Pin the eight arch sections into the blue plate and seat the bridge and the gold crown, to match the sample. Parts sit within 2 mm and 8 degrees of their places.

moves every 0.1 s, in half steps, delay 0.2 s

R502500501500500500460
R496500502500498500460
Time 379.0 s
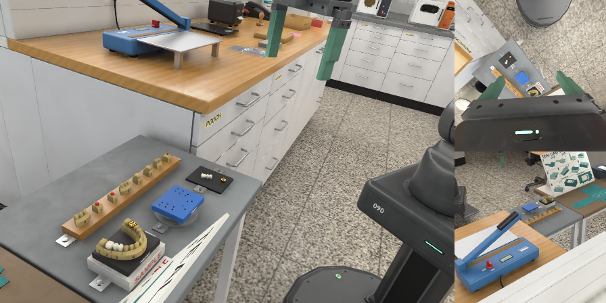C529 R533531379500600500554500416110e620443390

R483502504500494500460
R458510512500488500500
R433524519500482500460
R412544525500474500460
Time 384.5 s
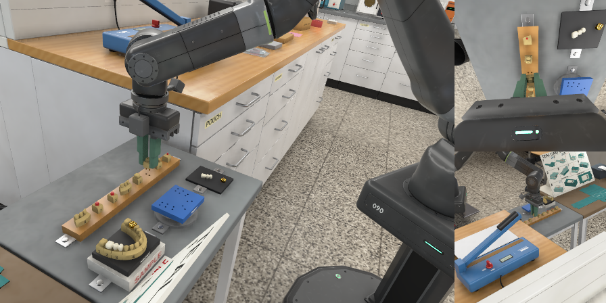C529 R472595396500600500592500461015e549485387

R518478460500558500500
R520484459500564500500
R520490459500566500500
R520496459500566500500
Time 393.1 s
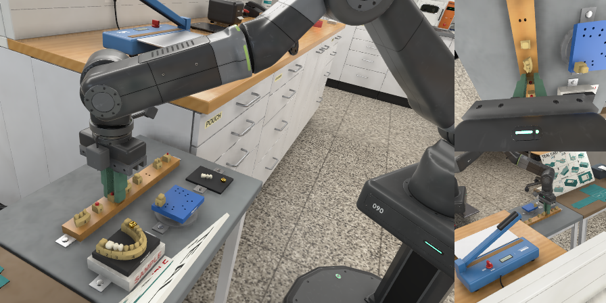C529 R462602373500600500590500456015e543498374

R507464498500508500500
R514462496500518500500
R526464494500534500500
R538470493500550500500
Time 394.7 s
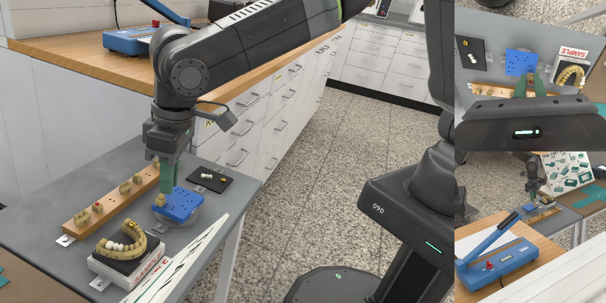C529 R488589367500600500479500402015e562474372

R502512501
R503506500
R503502500
hold
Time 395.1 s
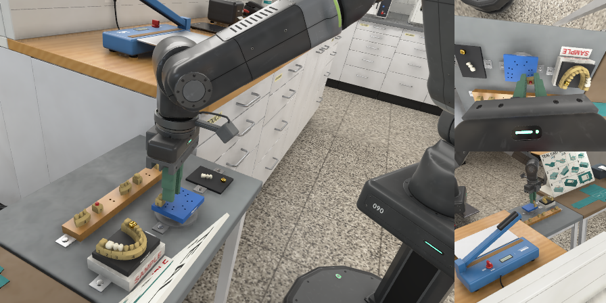C529 R489592367500600500474500403015e561475372

hold
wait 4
R501502498
R500506500
R500508500
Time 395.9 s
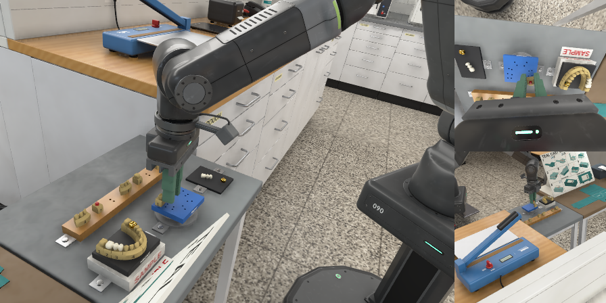C529 R489593367500600500474500403015e560475372

R502506501
R502504501
R500502500
R500502500
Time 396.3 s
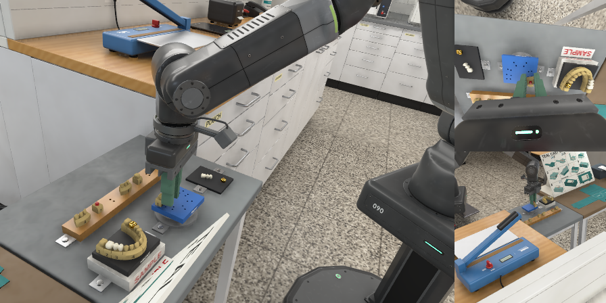C529 R489595367500600500474500403015e560476371

R502504501
R503506500
R501508498
R501508498
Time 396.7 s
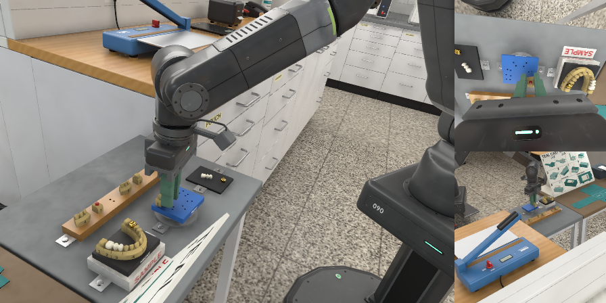C529 R488596367500600500474500403015e559477371

R503508500
R503506500
hold
hold
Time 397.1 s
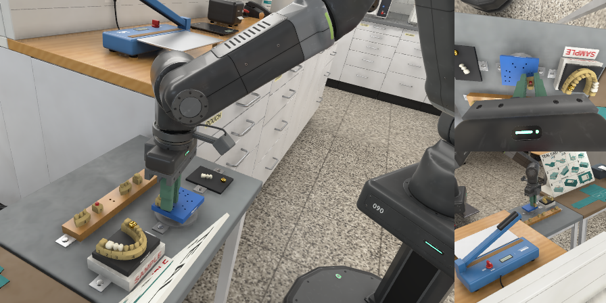C529 R488598367500600500474500403015e558478371

R502500501500500500510
R502500501500500500506
hold
hold
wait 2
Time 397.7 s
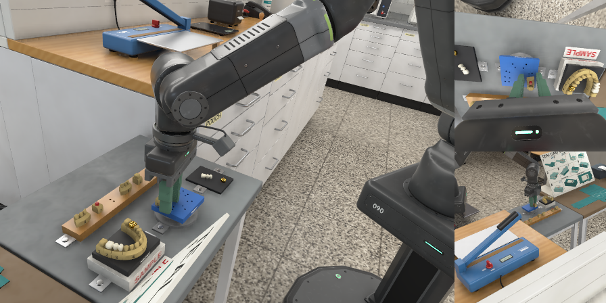C529 R488598367500600500474500403025e558478371

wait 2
R501492498
R501484498
R503472500
R502464501
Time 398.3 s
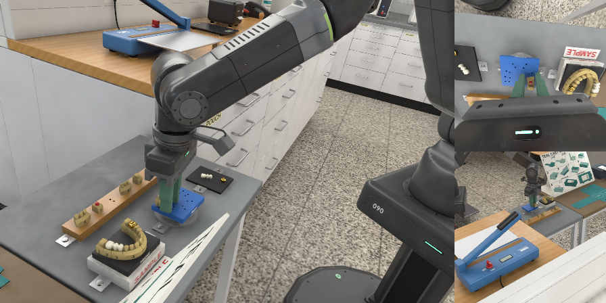C529 R488598367500600500474500403021e558478371

R501468508500494500500
R498480517500484500505
R495490533500468500500
R494494550500452500500
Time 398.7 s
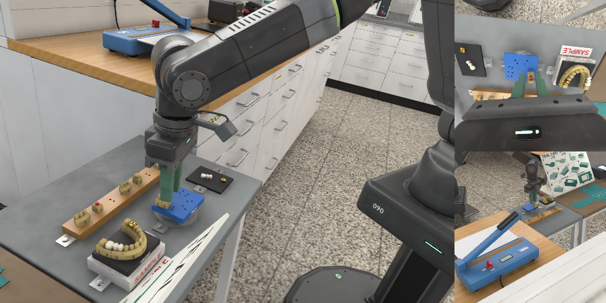C529 R488591368500600500476500403021e561475372

R490496563500442500500
R489498567500438500500
R488498569500436500500
R489498567502436501500
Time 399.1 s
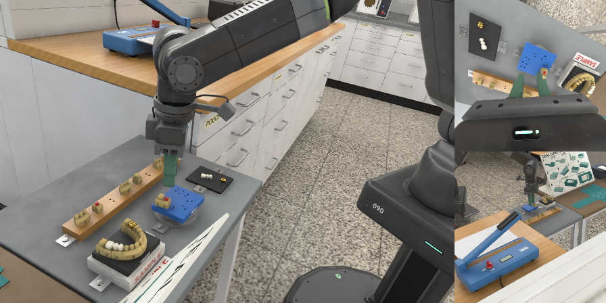C529 R486590378500600500509500400026e560474378

R489504567502436501500
R489508567500436500500
R489514567500436500500
R489516567502438501500
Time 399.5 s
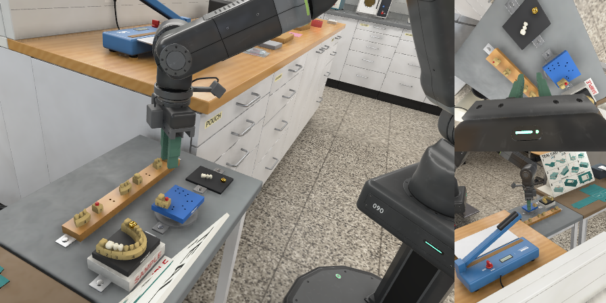C529 R484591393500600500555500416026e557476385

R490516563502440501500
R491512556502446501500
R494506540500462500500
R499502523500478500500
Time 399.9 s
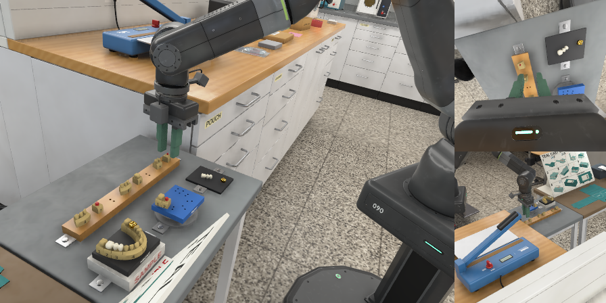C529 R481594408500600500587500451026e553479393

R501498508502490501500
R502498501
hold
hold
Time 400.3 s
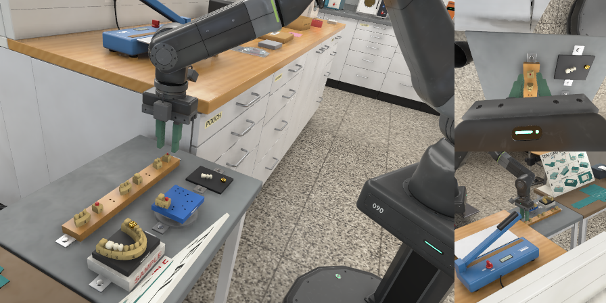C529 R480595414500600500595500469026e552481396

R503508500
R503520500
R503526500
R503522500
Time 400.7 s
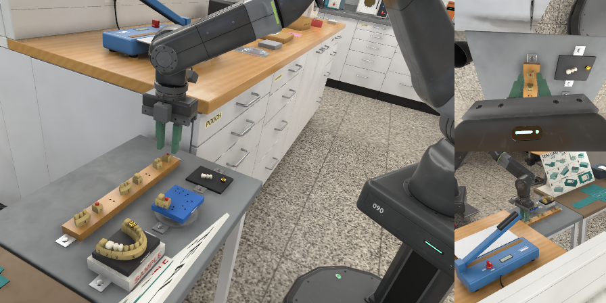C529 R480597414500600500595500469026e552481396

R503516500
R500508500
hold
R503498500
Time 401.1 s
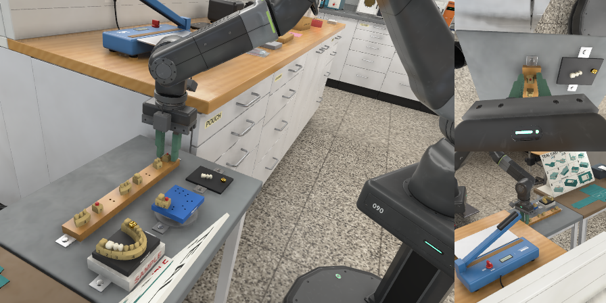C529 R480602414500600500595500469026e550484396

R503498500500500500474
hold
hold
hold
hold
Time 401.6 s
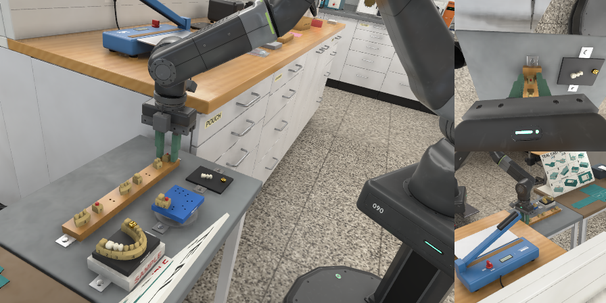C529 R480602414500600500595500469026e549484396

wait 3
R503492500
R503486500
R503476500
R503468497
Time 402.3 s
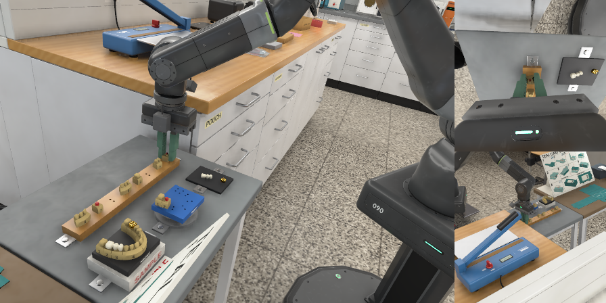C529 R480602414500600500595500469016e549484396

R504462490500508500500
R507460480500516500500
R513462458500532500500
R520470438500550500500
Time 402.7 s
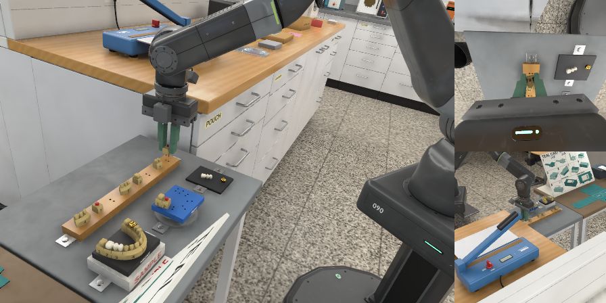C529 R480595413500600500594500467016e552481396

R523478425500560500500
R524486420500564500500
R524492417498566499500
R524496417497566500500
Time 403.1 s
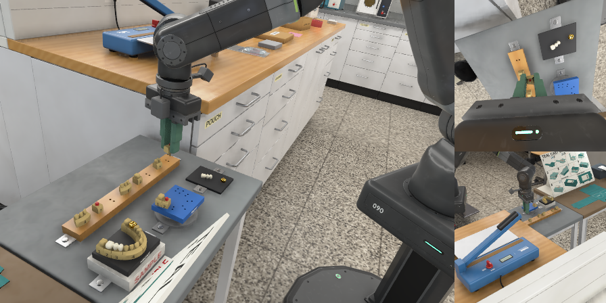C529 R483589401500600501578500437016e557475389

R522498419499566502500
R522498419500566500500
R523498422500564500500
R519498432500556500500
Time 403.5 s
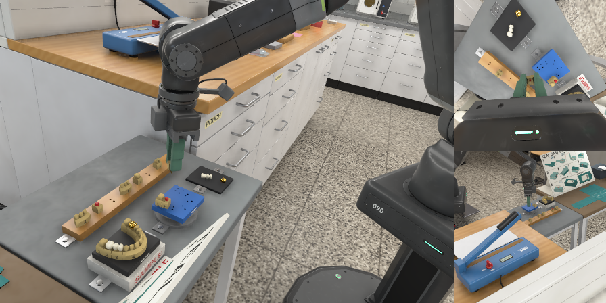C529 R488588383500600500538500407016e561473380

R515504452500540500500
R511512472498524499500
R506516487
R503516497499502502500
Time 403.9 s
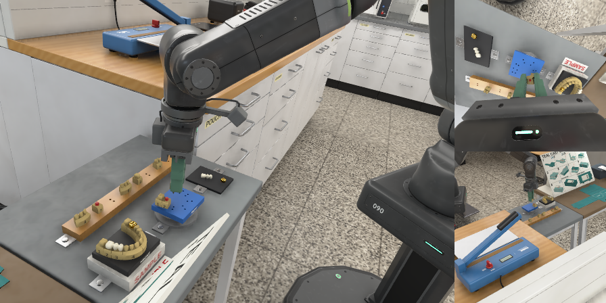C529 R491589368500600501498501400016e564472373

R502512501
R502506501
hold
hold
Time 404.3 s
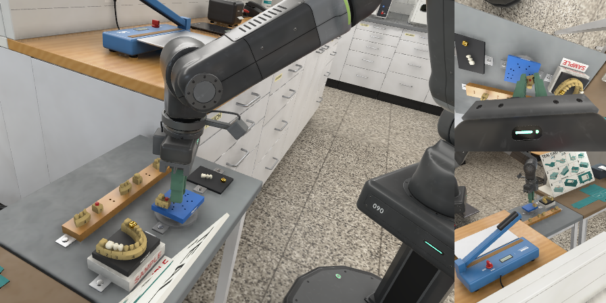C529 R492592366500600500493500400016e562473372

hold
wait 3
R503504500
R501508498
R500508500
